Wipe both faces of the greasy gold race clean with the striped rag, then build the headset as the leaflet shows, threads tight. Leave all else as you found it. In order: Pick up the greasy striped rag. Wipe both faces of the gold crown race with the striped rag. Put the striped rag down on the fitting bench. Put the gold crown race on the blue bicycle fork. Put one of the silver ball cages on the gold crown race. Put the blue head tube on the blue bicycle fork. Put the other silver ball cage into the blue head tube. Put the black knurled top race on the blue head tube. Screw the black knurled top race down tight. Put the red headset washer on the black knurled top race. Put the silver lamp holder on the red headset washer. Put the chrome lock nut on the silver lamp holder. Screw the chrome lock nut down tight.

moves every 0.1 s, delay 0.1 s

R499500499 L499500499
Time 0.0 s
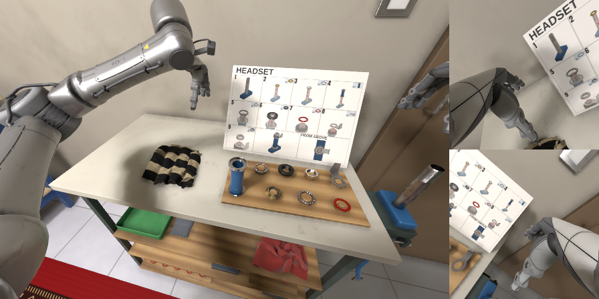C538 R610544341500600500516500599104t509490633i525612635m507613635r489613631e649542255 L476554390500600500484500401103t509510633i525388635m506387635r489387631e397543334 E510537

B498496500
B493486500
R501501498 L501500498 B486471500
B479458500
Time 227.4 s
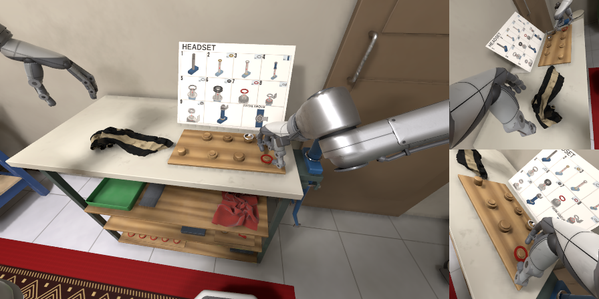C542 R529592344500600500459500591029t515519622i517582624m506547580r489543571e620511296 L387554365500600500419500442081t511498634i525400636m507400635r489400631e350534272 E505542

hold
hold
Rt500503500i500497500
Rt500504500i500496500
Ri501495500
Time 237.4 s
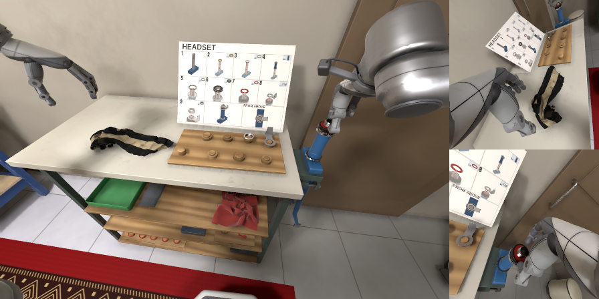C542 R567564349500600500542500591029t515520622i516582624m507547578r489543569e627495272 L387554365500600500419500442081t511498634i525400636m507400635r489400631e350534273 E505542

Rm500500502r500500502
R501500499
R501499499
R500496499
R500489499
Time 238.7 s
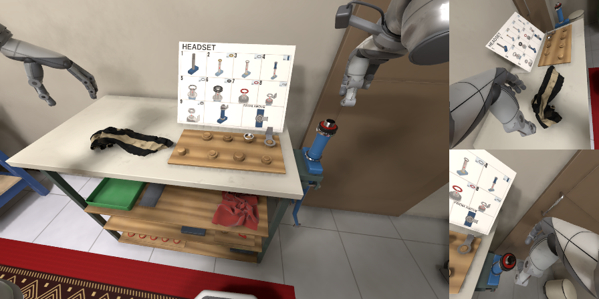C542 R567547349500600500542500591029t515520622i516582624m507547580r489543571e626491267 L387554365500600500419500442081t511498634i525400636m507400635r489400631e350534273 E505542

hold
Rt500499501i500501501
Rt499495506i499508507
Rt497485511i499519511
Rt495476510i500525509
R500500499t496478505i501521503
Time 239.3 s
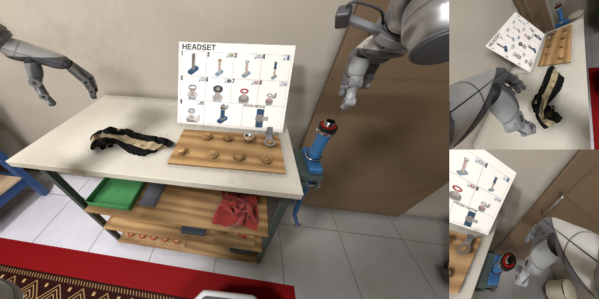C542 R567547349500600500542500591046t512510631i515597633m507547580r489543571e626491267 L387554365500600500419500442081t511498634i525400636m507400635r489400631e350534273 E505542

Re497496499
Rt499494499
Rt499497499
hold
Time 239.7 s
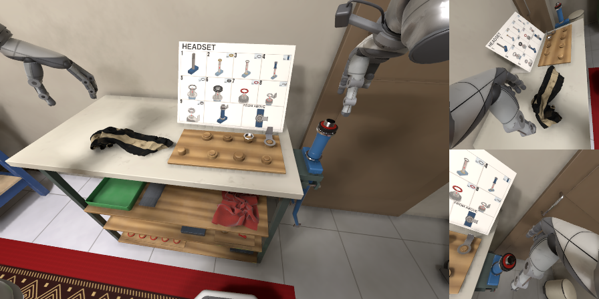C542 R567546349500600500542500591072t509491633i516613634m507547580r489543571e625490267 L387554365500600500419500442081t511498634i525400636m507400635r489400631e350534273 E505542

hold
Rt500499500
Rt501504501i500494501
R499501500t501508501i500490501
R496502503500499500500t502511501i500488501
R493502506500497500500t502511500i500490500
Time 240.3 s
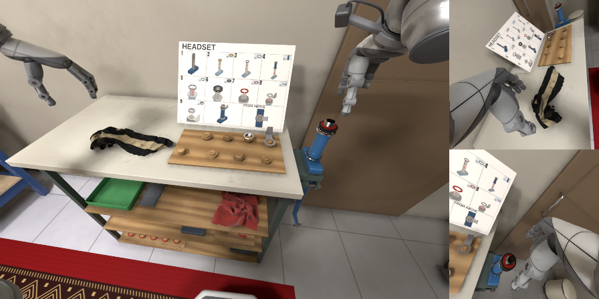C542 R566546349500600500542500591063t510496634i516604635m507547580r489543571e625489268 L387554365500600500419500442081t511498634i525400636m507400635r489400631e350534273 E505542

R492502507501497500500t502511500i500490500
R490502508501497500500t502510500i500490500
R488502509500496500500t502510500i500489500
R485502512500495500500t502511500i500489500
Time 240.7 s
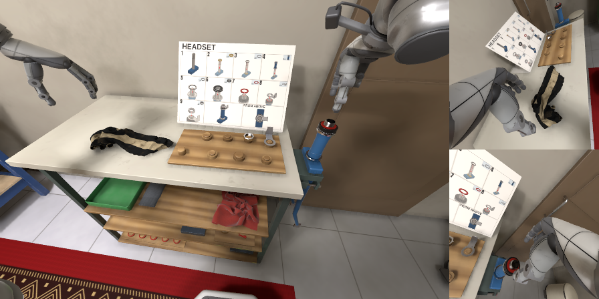C542 R562547353500600500538500592044t512509634i516591635m507547580r489543571e622488272 L387554365500600500419500442081t511498634i525400636m507400635r489400631e350534273 E505542

R484503513500495500500t502510500i500489500
R483505515501495500500t502509500i500489500
R482507515501494501500t501507500i500489500
R481509515501494501500t501507500i500495500
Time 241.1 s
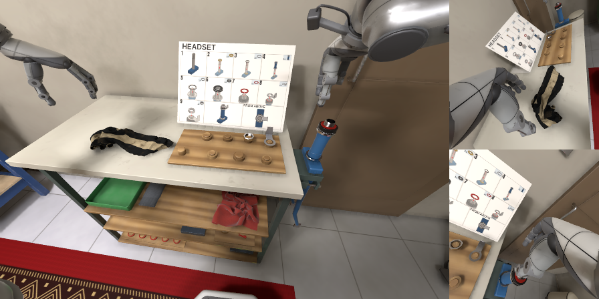C542 R556548358501600500532500595027t514520634i516579635m507547580r489543571e618488277 L387554365500600500419500442081t511498634i525400636m507400635r489400631e350534273 E505542

R481511515500494500500t501508500i500495500e486499519
R483514515500494500500t500499500e486500519
R484517514501494500500t500504499i501491498m500500499r500500499
R486520512501495501500t500501500i500498500m500500501r500500501
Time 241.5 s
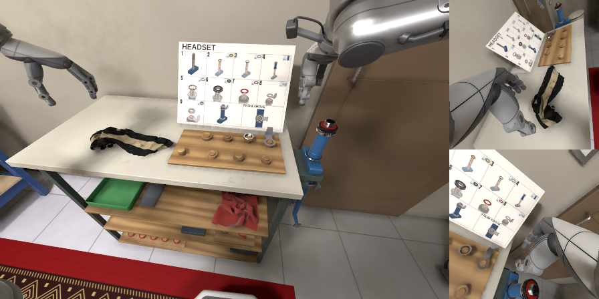C542 R548553365501600499523501597017t515526634i517572635m507547580r489543571e612489286 L387554365500600500419500442081t511498634i525400636m507400635r489400631e350534272 E505542

R487521511501496501500t500504500m500500501
R488521510500496501500t500503501r500500501
R489522509500496500500t500503499i500496499m500500499r500500499
R491520508501497500500t500500501i499500500m500501500
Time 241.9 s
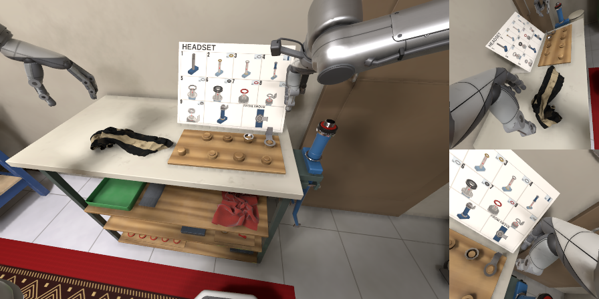C542 R542561369500600500518500598013t515530634i517570635m507547580r489543572e609491292 L387554365500600500419500442081t511498634i525400636m507400635r489400631e350534272 E505542

R492519507501497500500t500501500
R493517506
R494515505500498501500t500501500i500501500r500500501e494505509
R495513504500498501500
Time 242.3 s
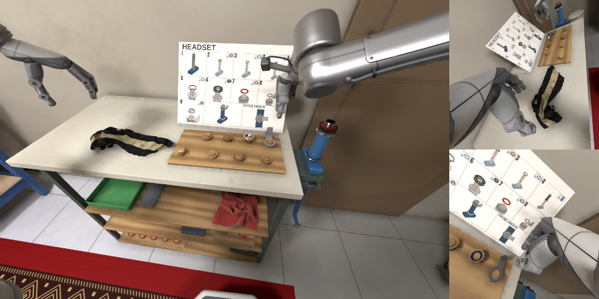C542 R538568373501600500514500599012t515531634i516570635m507547580r489543571e607495297 L387554365500600500419500442081t511498634i525400636m507400635r489400631e350534272 E505542

R496511503
R497508502501499500500
R498506502501499500500
hold
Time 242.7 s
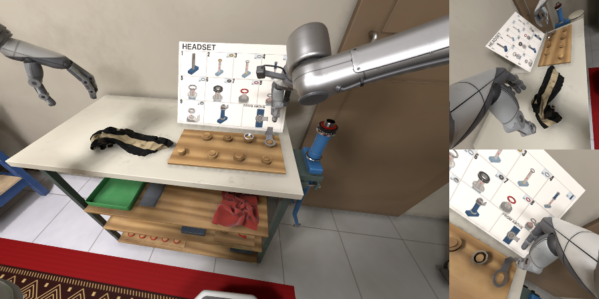C542 R536572375500600500511500599012t515531634i516571635m507548580r489543572e605497300 L387554365500600500419500442081t511498634i525400636m507400635r489400631e350534272 E505542

hold
hold
R501508499
R501516499
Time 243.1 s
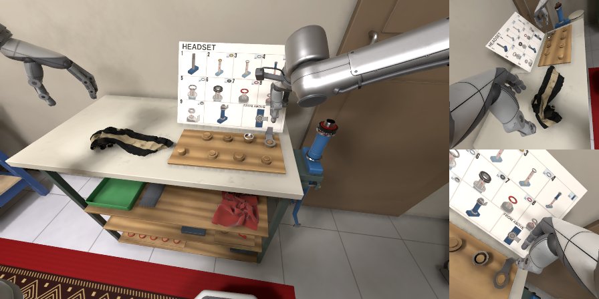C542 R536574375500600500511500599012t515531634i516571635m507548580r489543572e605498301 L387554365500600500419500442081t511498634i525400636m507400635r489400631e350534273 E505542

R501524499
R500525499500499500500
R500523499
R500517499e498507506
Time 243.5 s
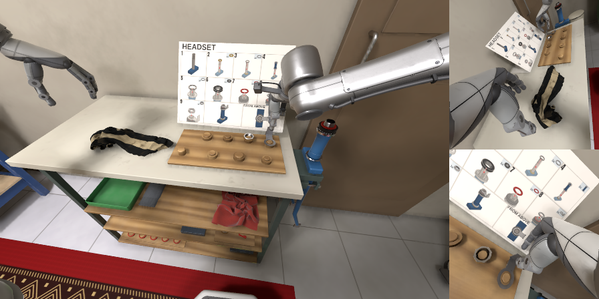C542 R536583375500600500510500599012t515531634i516571635m507548580r489543572e605503304 L387554365500600500419500442081t511498634i525400636m507400635r489400631e350534272 E505542

R501510498
hold
hold
hold
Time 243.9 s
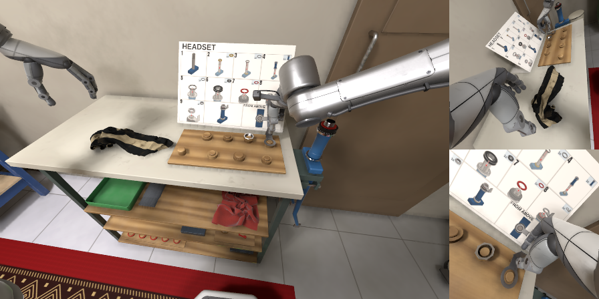C542 R536586375500600500510500599012t515531634i516571635m507548580r489543572e605504305 L387554365500600500419500442081t511498634i525400636m507400635r489400631e350534272 E505542

Rt501504500i500497500
Rt501505500i500495500
Rt501505500
Rt501505500i501495500
Rt501505500i501495500
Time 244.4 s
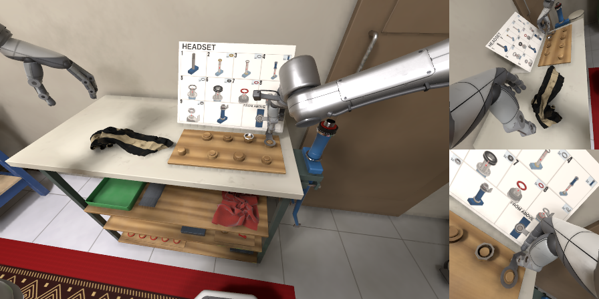C542 R536586375500600500510500599004t516537634i517566635m507548580r489543572e605504305 L387554365500600500419500442081t511498634i525400636m507400635r489400631e350534272 E505542

Ri501495500
Rt501504500i500495500
Rt501504500i500495500
Rt501504500i501495500
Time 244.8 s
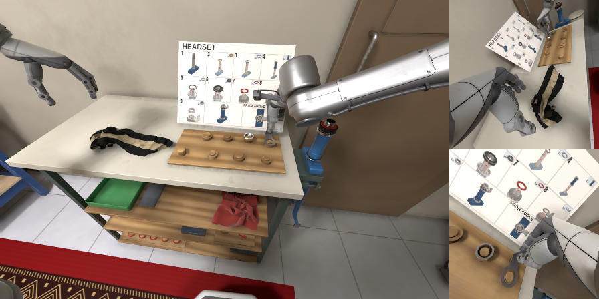C542 R536586375500600500510500599000t517541634i517560636m507548580r489543572e605504305 L387554365500600500419500442081t511498634i525400636m507400635r489400631e350534272 E505542

Ri501496500
Rt501511496i502489495m500499498r500500498
Rt502522490i504478489m500500496r500500497
Rt504530485i506471484r500500497
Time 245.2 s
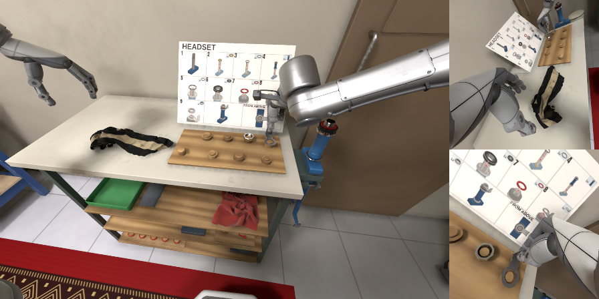C542 R536586375500600500510500599000t517543634i518557636m507547579r489543571e605504305 L387554365500600500419500442081t511498634i525400636m507400635r489400631e350534272 E505542

Rt503529486i506472485m500500497r500500497
Rt503528486i506471485m500500497r500500497
Rt503528487m500500497r500500497
Rt503528487m500500497r500500497
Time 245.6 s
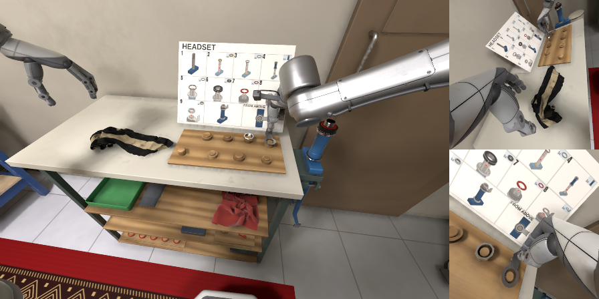C542 R536586375500600500510500599000t518545634i518557635m507547574r489543566e605504305 L387554365500600500419500442081t511498634i525400636m507400635r489400631e350534272 E505542

Rt503528487m500500497r500501497
Rt503528487m500500497r500501497
Rt503528486m500500497r500501497
Rt503528486m500500497
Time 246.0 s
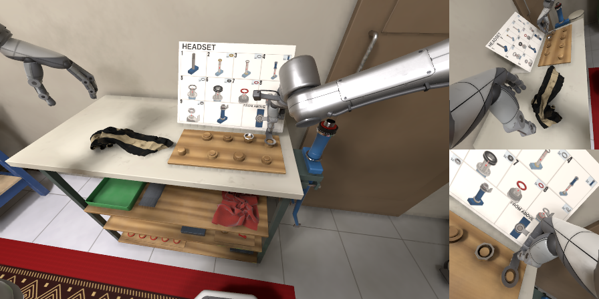C542 R536586375500600500510500599000t518545634i518557635m507548571r489544563e605504305 L387554365500600500419500442081t511498634i525400636m507400635r489400631e350534272 E505542

Rt503528486m500501497r500501498
Rt503528487
R501494499t503528487r500502499
R501484499t503528487
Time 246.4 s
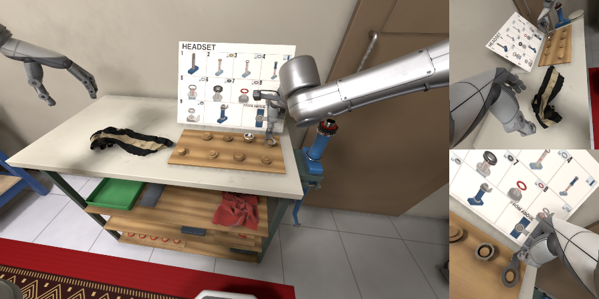C542 R536585375500600500510500599000t518545634i518557635m507549568r489546561e605503304 L387554365500600500419500442081t511498634i525400636m507400635r489400631e350534272 E505542

R505471497500507501500t503528487
R513462492499518502500t503528486e495475485
R522455486497531503500t503528486e492468481
R530450481496543504500t503528486e490466478
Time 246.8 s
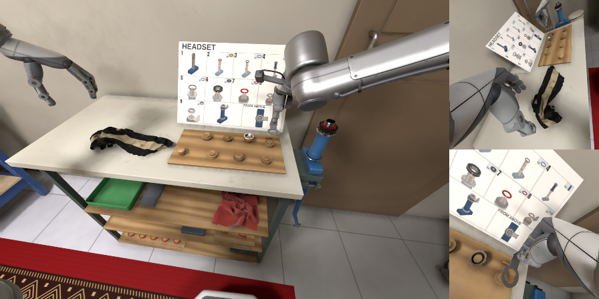C542 R539573373498600499526501597000t518545634i518557635m507549568r489547560e605498301 L387554365500600500419500442081t511498634i525400636m507400635r489400631e350534272 E505542

R535449477496550505500t503528487e489468478
R538450475495552504500t503528487e489471478
R542456472495550504500t503528487e494476478
R547466469495547504500t503528487e502482477
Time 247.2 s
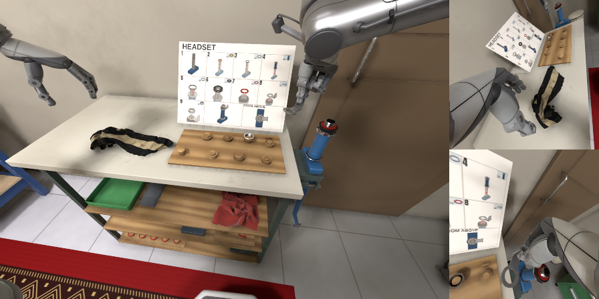C542 R553553365489599498581510558000t518545634i518557635m507549568r489547560e603485291 L387554365500600500419500442081t511498634i525400636m507400635r489400631e350534273 E505542

R551478466496542503500t503528486
R552489466496535502500t503528486
R545496470496527501500t503528486
R534499477497520501500t503528487
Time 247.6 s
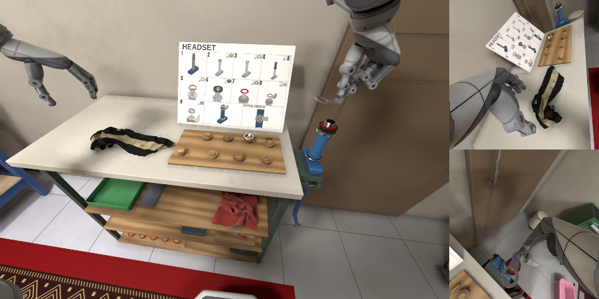C542 R574544351483598501598517503000t518545634i518557635m507549568r489547560e610481278 L387554365500600500419500442081t511498634i525400636m507400635r489400631e350534273 E505542

R521500486498513500500t503528487
R511500493t503528487
Rt503528486
R501501499t503528486
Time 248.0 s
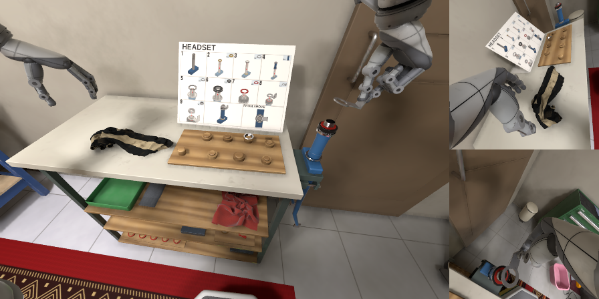C542 R580544347483598502598518492000t518545634i518557635m507549568r489547560e613482275 L387554365500600500419500442081t511498634i525400636m507400635r489400631e350534273 E505542

Rt503528486
R501507499t503528487
R501518499t503528487
R500526499t503528487
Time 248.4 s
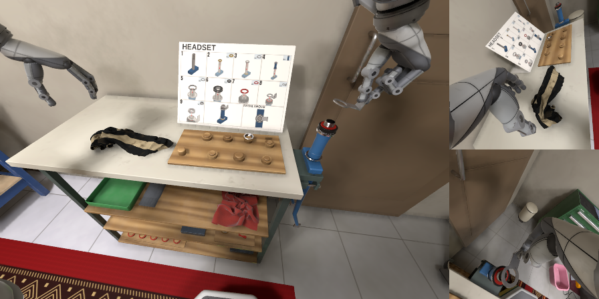C542 R580547347483599501598517492000t518545634i518557635m507549568r489547560e613483276 L387554365500600500419500442081t511498634i525400636m507400635r489400631e350534273 E505542

R500527500t503528486e500505507
R500523499t503528486e499504506
R500516499t503528486e500503504
R500510499t503528487e500502504
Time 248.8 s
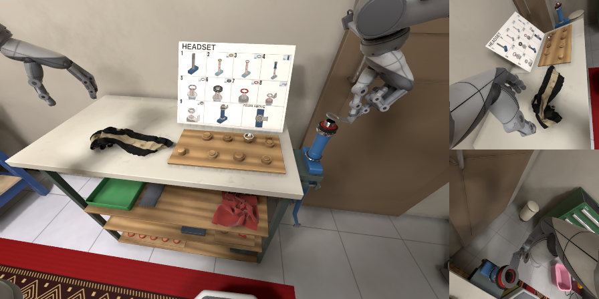C542 R579556348483599501598517492000t518545634i518557635m507549568r489547560e614484278 L387554365500600500419500442081t511498634i525400636m507400635r489400631e350534273 E505542

R501508499t503528487
R500506499t503528487
R498503499500500498500t503528486
R496500499500500495500t503528486
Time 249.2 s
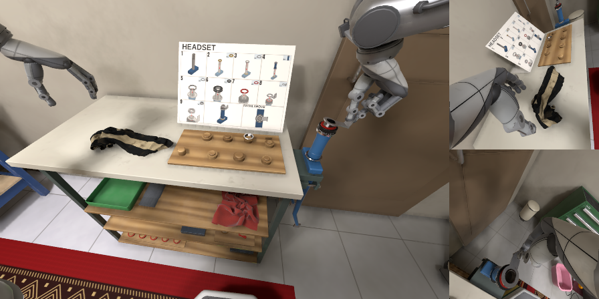C542 R579558348484599501598516492000t518545634i518557635m507549568r489547560e613485279 L387554365500600500419500442081t511498634i525400636m507400635r489400631e350534272 E505542

R496499499499500492500t503528486
R496499500499500491500t503528487
R496499500499500490500t503527487i506471484
R498501499500500492500t503527487
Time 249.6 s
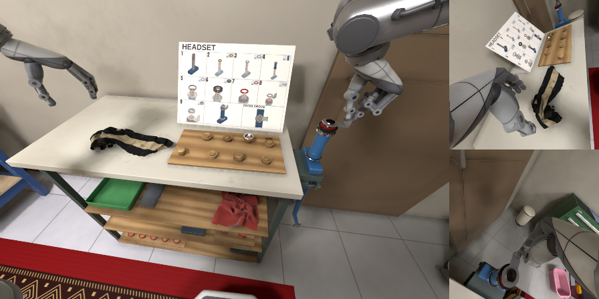C542 R578558348496600500600504492000t518545634i518557635m507549568r489547560e607482283 L387554365500600500419500442081t511498634i525400636m507400635r489400631e350534273 E505542

R499504499500500496500t503527487
R500505499t503527487
Rt503527487
Rt503527487
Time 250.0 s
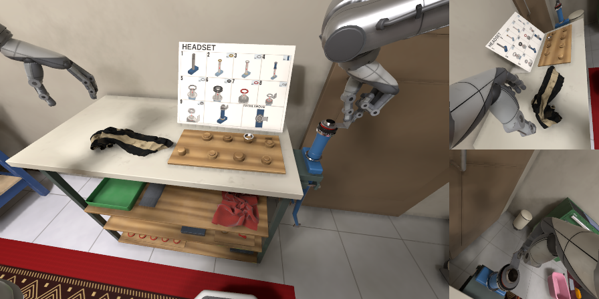C542 R578558348500600500600500492000t518545634i518557635m507549568r489547560e606482284 L387554365500600500419500442081t511498634i525400636m507400635r489400631e350534273 E505542

Rt503527487
Rt503527487
R501501499t503527487
Rt503527487
Rt503527487
Rt503527487
Rt503527487
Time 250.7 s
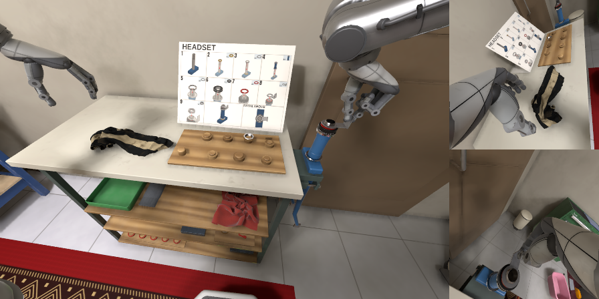C542 R578558348500600500600500492000t518545634i518557635m507549568r489547560e606482284 L387554365500600500419500442081t511498634i525400636m507400635r489400631e350534273 E505542

Rt503527487
Rt503527487
Rt503527487
Rt504519492i504479490
Rt501505498i501494498
Rt500499500i500501500
R500502499t500498500i500501500
Ri500501500
Rt500499500i500501500
Rt500497500i500503500
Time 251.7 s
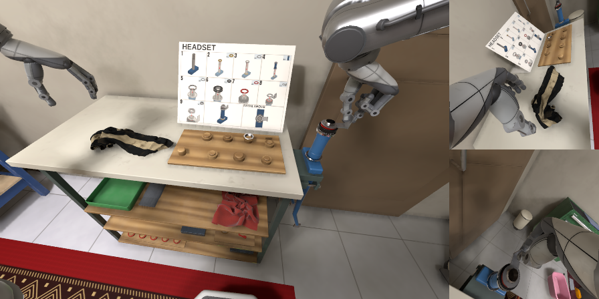C542 R578559348500600500600500492000t517543634i518560636m507549568r489547560e606482284 L387554365500600500419500442081t511498634i525400636m507400635r489400631e350534273 E505542

Rt499493500i499508499m500500502r500498503
Rt498490500i498511499m500498507r500497507
Rt498488500i498512500m500499505r500497507
Rt498488501i499512501m500499507r500499506
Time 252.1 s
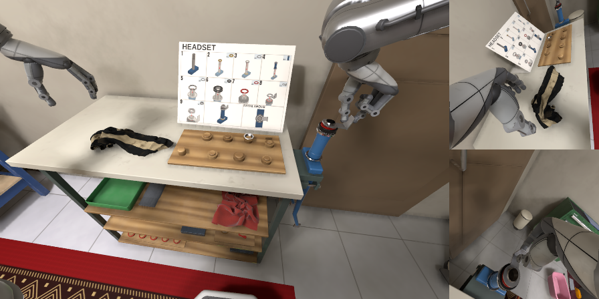C542 R578559348500600500600500492007t516535634i517569635m507547572r489544565e606482284 L387554365500600500419500442081t511498634i525400636m507400635r489400631e350534272 E505542

Rt498488500i500511500m500500506r500500504
Rt498490500i500509500r500500503
Rr500500502
Rm500500501
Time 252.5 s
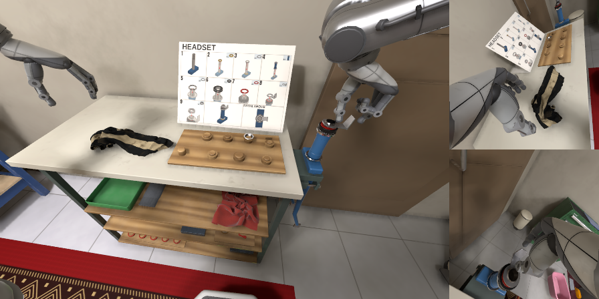C542 R578559348500600500600500492026t514523634i516582635m507547579r489543570e606482284 L387554365500600500419500442081t511498634i525400636m507400635r489400631e350534272 E505542

Rt499495500
Rm500500501
Rt499495501
R500500499t499494501
R500499499i500499500
R500495499
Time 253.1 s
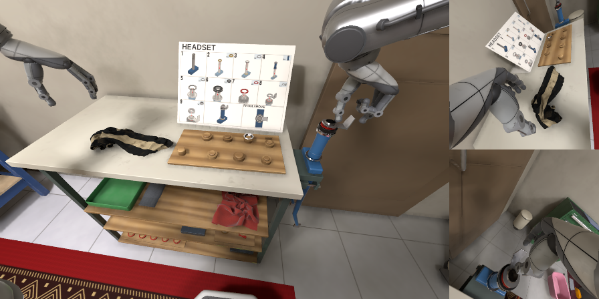C542 R578559348500600500600500492027t514521634i516583635m507547580r489544571e606482284 L387554365500600500419500442081t511498634i525400636m507400635r489400631e350534273 E505542

R500485499500499500500t499494500
R495477500500494500500t500500499
R477480506501477500500t500502500
R457488512501458499500t500503500
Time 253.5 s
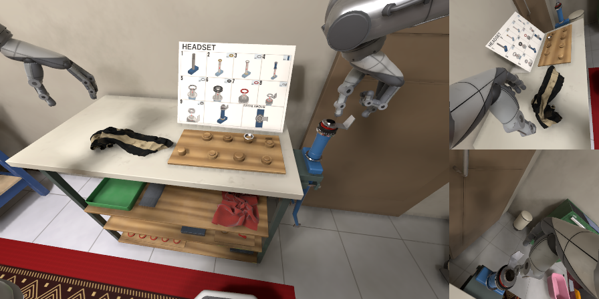C542 R576552348500600500600500498032t513516634i516582635m507547580r489544571e605480282 L387554365500600500419500442081t511498634i525400636m507400635r489400631e350534272 E505542

R444498517501445499500e497501505
R439506518502439499500e501506508
R437515519502438500500t500501500e505514513
R438524520502440500500e506521520
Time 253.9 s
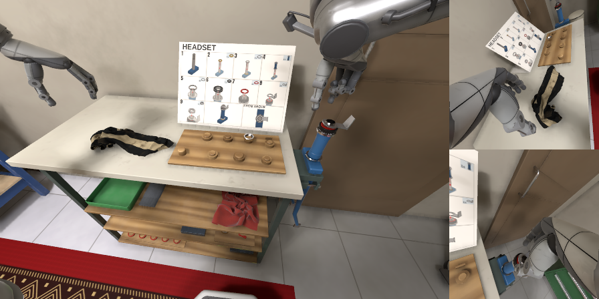C542 R556551354501600501580498560030t513518634i516582635m507547580r489544571e604481284 L387554365500600500419500442081t511498634i525400636m507400635r489400631e350534273 E505542

R442536521502445501500e505528527
R446543520502451501500e503532531
R452546518502457501500e500534532
R459542516502463502500e498533530
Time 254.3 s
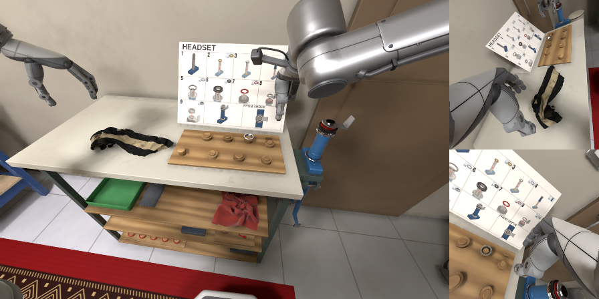C542 R532563363501600503515497599030t513519634i516582635m507547580r489544571e605490295 L387554365500600500419500442081t511498634i525400636m507400635r489400631e350534273 E505542

R470534512502472502500
R480524507501481502500
R490513503
R497505500500497501500
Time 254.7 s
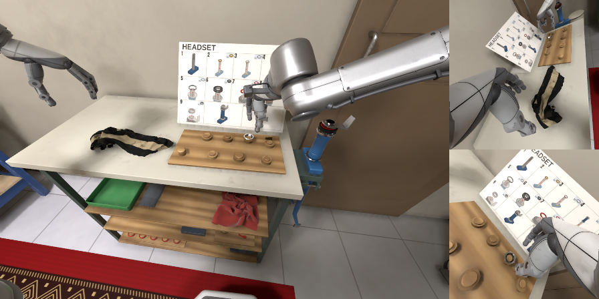C542 R518577368499600504473495596029t513519634i516582635m507547580r489544571e603501305 L387554365500600500419500442081t511498634i525400636m507400635r489400631e350534272 E505542

hold
hold
R501509500
R501517500501500501500
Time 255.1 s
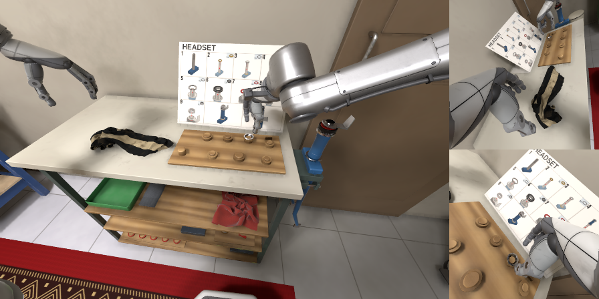C542 R517578369499600505472495596029t513519634i516582635m507547580r489544571e603502305 L387554365500600500419500442081t511498634i525400636m507400635r489400631e350534272 E505542

R501524499
R501525499
R501522499
R501517499
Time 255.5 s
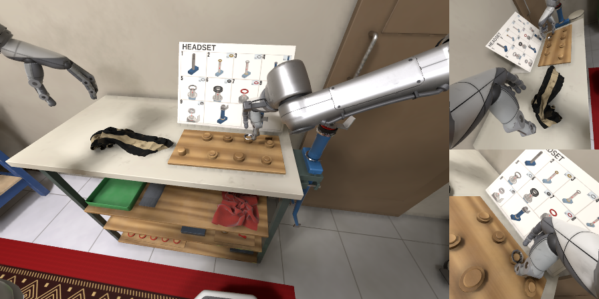C542 R517586369498600505472494596029t513519634i516582635m507547580r489544571e604508308 L387554365500600500419500442081t511498634i525400636m507400635r489400631e350534272 E505542

R501510498
hold
hold
hold
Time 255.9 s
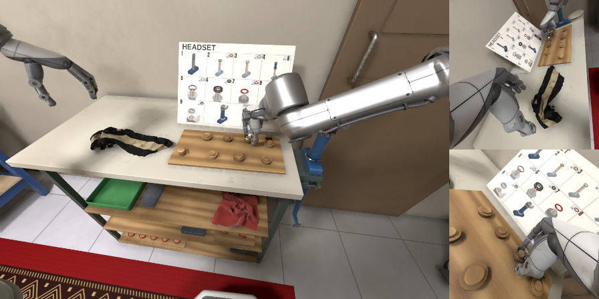C542 R517590369498600505472494596029t513519634i516582635m507547580r489544571e604511310 L387554365500600500419500442081t511498634i525400636m507400635r489400631e350534272 E505542

Rt500503500i500496500
Rt501505500i500495500
Ri500495500
Rt501504500i500495500
Rt501504500i500495500
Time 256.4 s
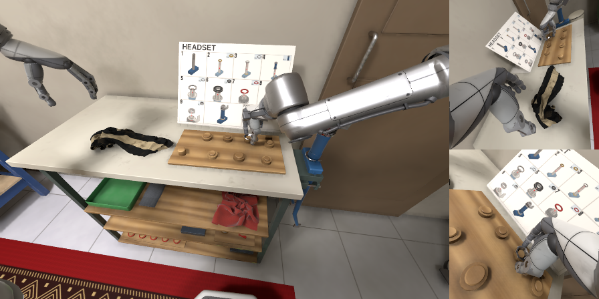C542 R517590369498600505472494596023t514523634i516577635m507547580r489544571e604511310 L387554365500600500419500442081t511498634i525400636m507400635r489400631e350534272 E505542

Rt501504500i500495500
Rt501504500i500495500
Rt500501500i500498500
Rt501512497i502488497m500500498r500500499
Rt502523493i504477492m500500496r500500497
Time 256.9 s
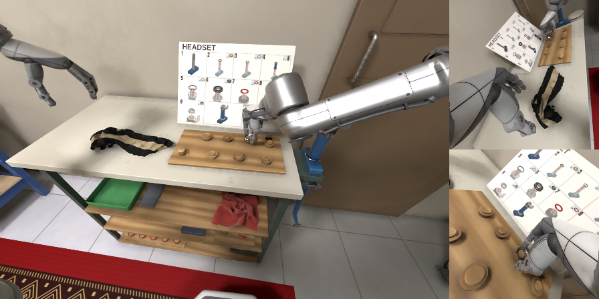C542 R517590369498600505472494596018t515526634i516574636m507547580r489544571e604511310 L387554365500600500419500442081t511498634i525400636m507400635r489400631e350534272 E505542

Rt503531489i505470488
Rt503530490m500500497r500500497
Rt503530489i503470488m500500497r500500497
Rt503530489m500500497r500500497
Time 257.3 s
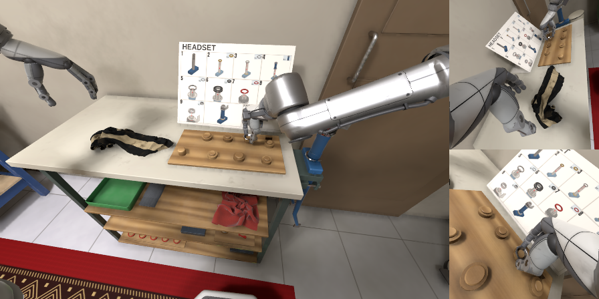C542 R517590369498600505472494596015t515528634i519572635m507547576r489544568e604511310 L387554365500600500419500442081t511498634i525400636m507400635r489400631e350534272 E505542

Rt503530489m500500497r500500497
Rt503530490m500500497r500501497
Rt503530490m500500497r500501497
Rt503530490m500500497r500501497
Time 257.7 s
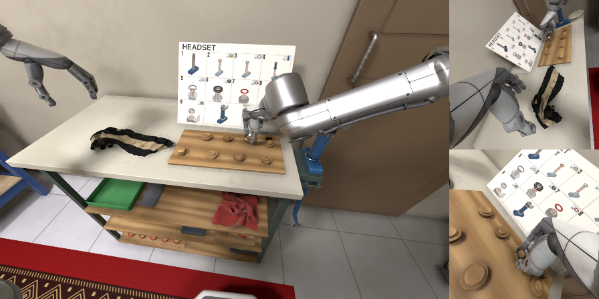C542 R517590369498600505472494596015t515528634i516572635m507547572r489544564e604511310 L387554365500600500419500442081t511498634i525400636m507400635r489400631e350534272 E505542

Rt503531489m500500497r500501498
Rt503531489m500501498r500501498
Rt503530489m500501498r500502499
Rt503530489m500501499
